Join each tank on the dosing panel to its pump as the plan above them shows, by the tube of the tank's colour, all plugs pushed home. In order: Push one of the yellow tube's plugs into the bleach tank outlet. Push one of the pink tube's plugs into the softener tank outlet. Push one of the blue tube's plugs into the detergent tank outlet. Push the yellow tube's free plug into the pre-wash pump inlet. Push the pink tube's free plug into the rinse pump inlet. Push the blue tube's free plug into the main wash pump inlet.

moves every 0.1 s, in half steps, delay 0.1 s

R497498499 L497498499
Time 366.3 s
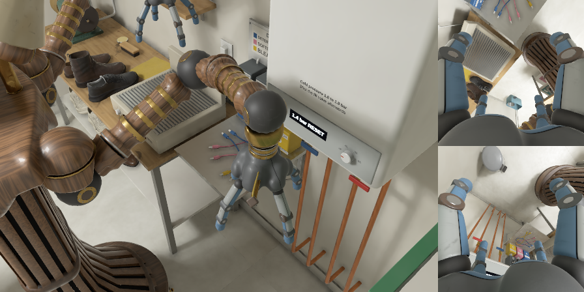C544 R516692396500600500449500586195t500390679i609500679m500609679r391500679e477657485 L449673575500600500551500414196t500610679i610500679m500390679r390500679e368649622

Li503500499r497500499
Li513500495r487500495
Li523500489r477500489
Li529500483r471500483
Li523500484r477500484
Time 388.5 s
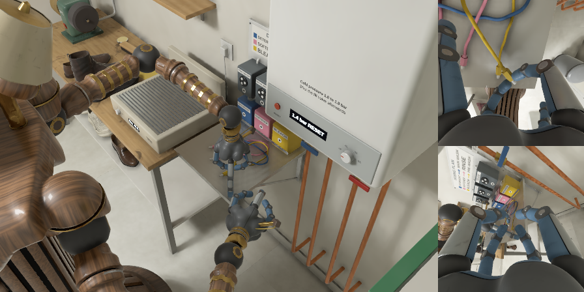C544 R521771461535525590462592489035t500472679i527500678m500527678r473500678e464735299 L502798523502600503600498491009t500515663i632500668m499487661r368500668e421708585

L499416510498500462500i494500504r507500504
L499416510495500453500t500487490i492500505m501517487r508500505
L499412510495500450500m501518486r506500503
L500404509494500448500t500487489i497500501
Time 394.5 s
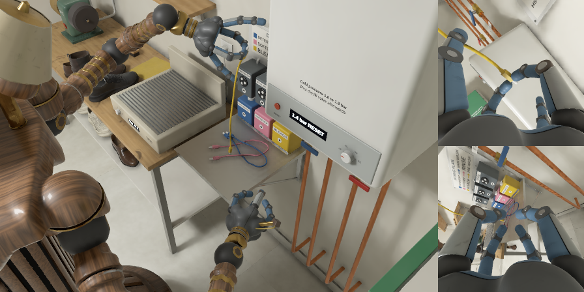C544 R521771461535525590462592489035t500472679i527500678m500527678r473500678e464735299 L516676537591538482519500598007t500514663i617500676m497487662r384500677e387711604

hold
hold
hold
hold
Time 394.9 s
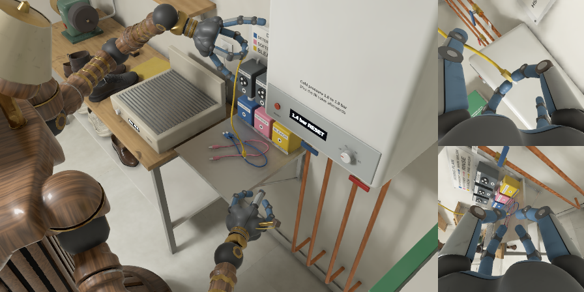C544 R521771461535525590462592489035t500472679i527500678m500527678r473500678e464735299 L516676537591538482519500598007t500514663i617500676m497487662r384500677e387711604

hold
hold
hold
hold
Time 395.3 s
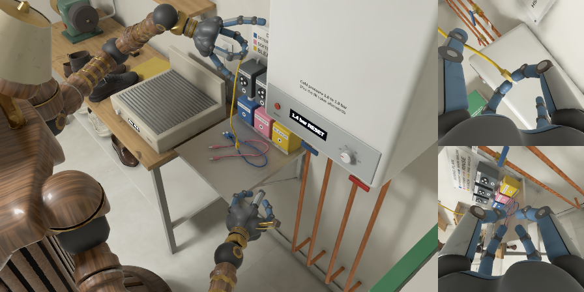C544 R521771461535525590462592489035t500472679i527500678m500527678r473500678e464735299 L516676537591538482519500598007t500514663i617500676m497487662r384500677e387711604

hold
hold
hold
hold
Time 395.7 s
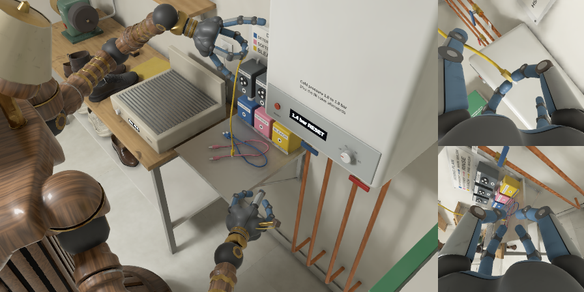C544 R521771461535525590462592489035t500472679i527500678m500527678r473500678e464735299 L516676537591538482519500598007t500514663i617500676m497487662r384500677e387711604

hold
hold
hold
hold
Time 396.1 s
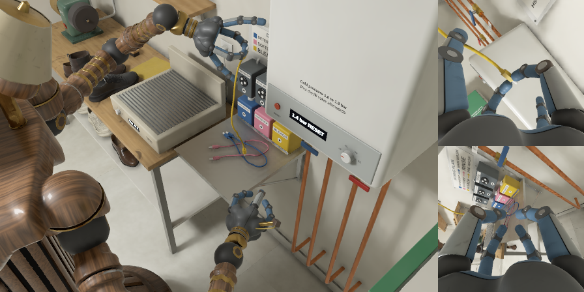C544 R521771461535525590462592489035t500472679i527500678m500527678r473500678e464735299 L516676537591538482519500598007t500514663i617500676m497487662r384500677e387711604

hold
hold
hold
hold
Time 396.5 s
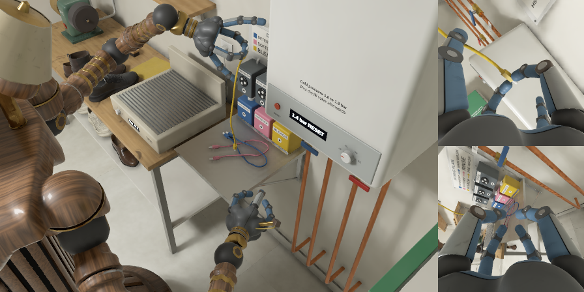C544 R521771461535525590462592489035t500472679i527500678m500527678r473500678e464735299 L516676537591538482519500598007t500514663i617500676m497487662r384500677e387711604

hold
hold
hold
hold
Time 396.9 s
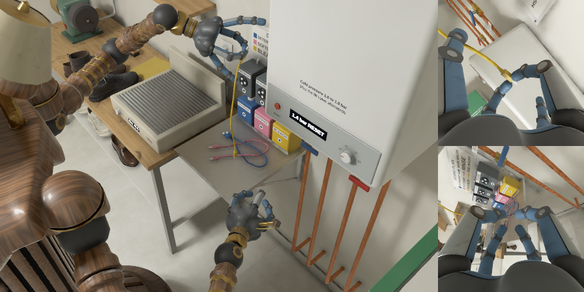C544 R521771461535525590462592489035t500472679i527500678m500527678r473500678e464735299 L516676537591538482519500598007t500514663i617500676m497487662r384500677e387711604

hold
hold
hold
hold
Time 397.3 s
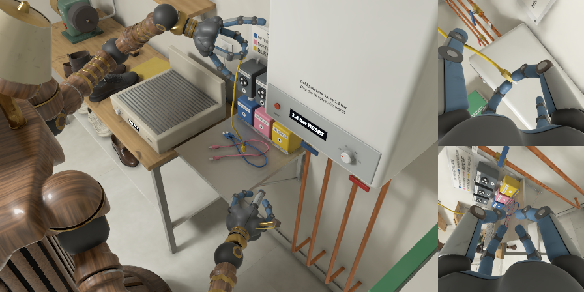C544 R521771461535525590462592489035t500472679i527500678m500527678r473500678e464735299 L516676537591538482519500598007t500514663i617500676m497487662r384500677e387711604

hold
hold
hold
hold
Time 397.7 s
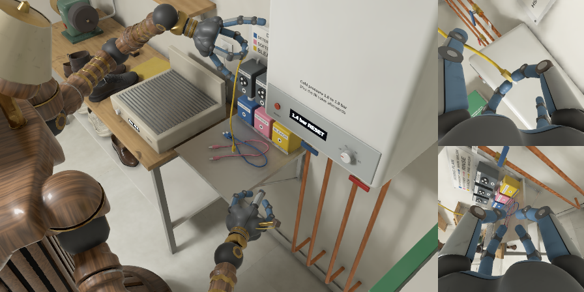C544 R521771461535525590462592489035t500472679i527500678m500527678r473500678e464735299 L516676537591538482519500598007t500514663i617500676m497487662r384500677e387711604

hold
hold
hold
hold
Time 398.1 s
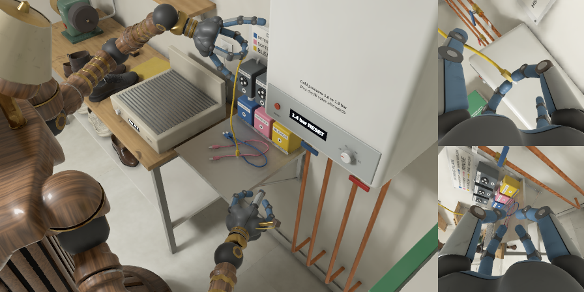C544 R521771461535525590462592489035t500472679i527500678m500527678r473500678e464735299 L516676537591538482519500598007t500514663i617500676m497487662r384500677e387711604

hold
hold
hold
hold
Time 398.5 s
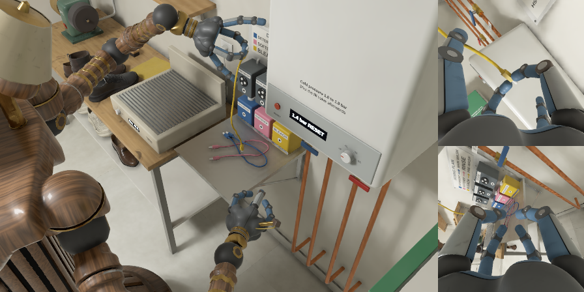C544 R521771461535525590462592489035t500472679i527500678m500527678r473500678e464735299 L516676537591538482519500598007t500514663i617500676m497487662r384500677e387711604

hold
hold
hold
hold
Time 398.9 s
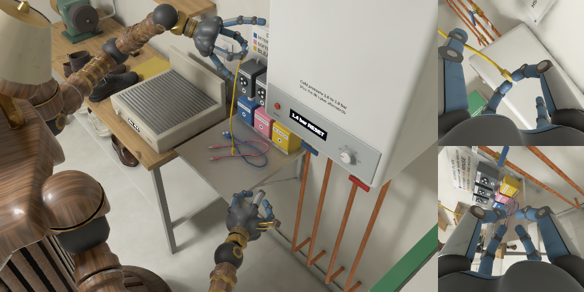C544 R521771461535525590462592489035t500472679i527500678m500527678r473500678e464735299 L516676537591538482519500598007t500514663i617500676m497487662r384500677e387711604

hold
hold
hold
hold
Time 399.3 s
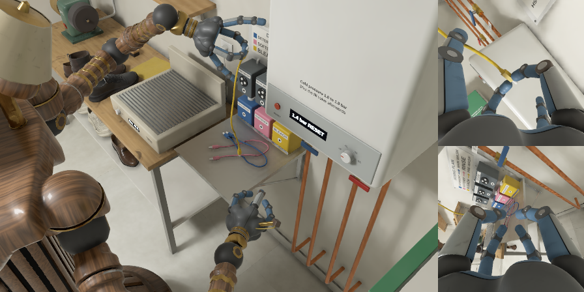C544 R521771461535525590462592489035t500472679i527500678m500527678r473500678e464735299 L516676537591538482519500598007t500514663i617500676m497487662r384500677e387711604

hold
hold
hold
hold
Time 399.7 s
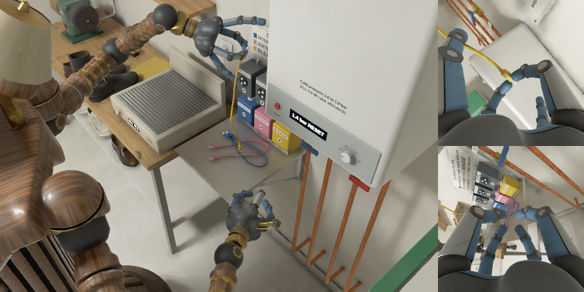C544 R521771461535525590462592489035t500472679i527500678m500527678r473500678e464735299 L516676537591538482519500598007t500514663i617500676m497487662r384500677e387711604

hold
hold
hold
hold
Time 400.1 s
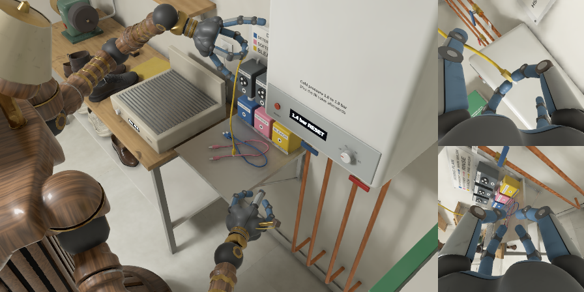C544 R521771461535525590462592489035t500472679i527500678m500527678r473500678e464735299 L516676537591538482519500598007t500514663i617500676m497487662r384500677e387711604

hold
hold
hold
hold
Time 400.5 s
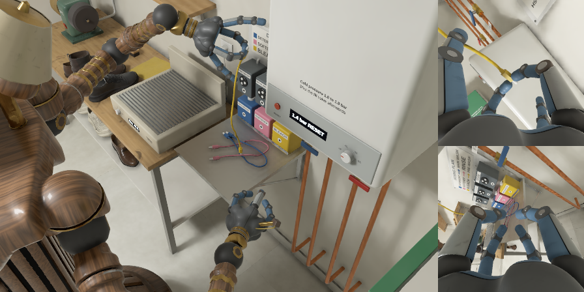C544 R521771461535525590462592489035t500472679i527500678m500527678r473500678e464735299 L516676537591538482519500598007t500514663i617500676m497487662r384500677e387711604

hold
hold
hold
hold
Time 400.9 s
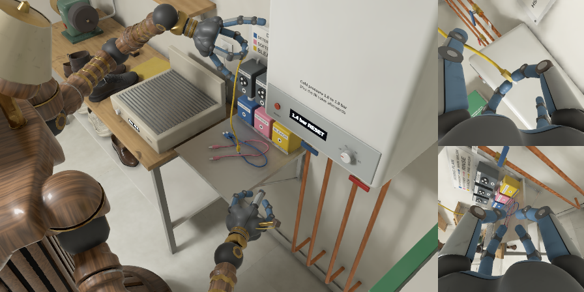C544 R521771461535525590462592489035t500472679i527500678m500527678r473500678e464735299 L516676537591538482519500598007t500514663i617500676m497487662r384500677e387711604

hold
hold
hold
hold
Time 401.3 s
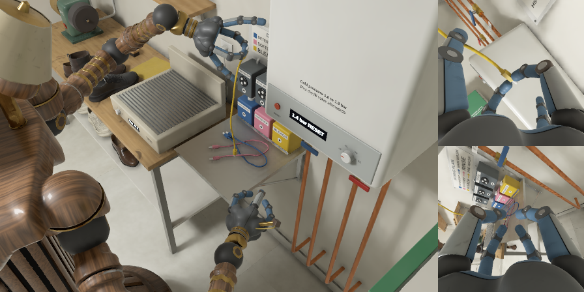C544 R521771461535525590462592489035t500472679i527500678m500527678r473500678e464735299 L516676537591538482519500598007t500514663i617500676m497487662r384500677e387711604

hold
hold
hold
hold
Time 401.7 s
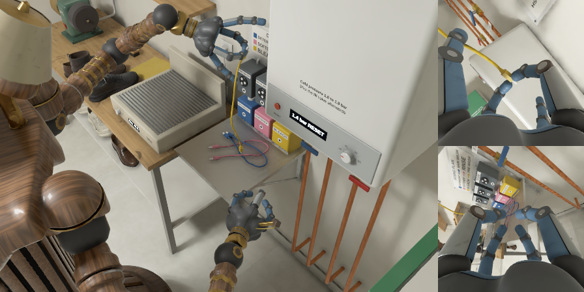C544 R521771461535525590462592489035t500472679i527500678m500527678r473500678e464735299 L516676537591538482519500598007t500514663i617500676m497487662r384500677e387711604

hold
hold
hold
hold
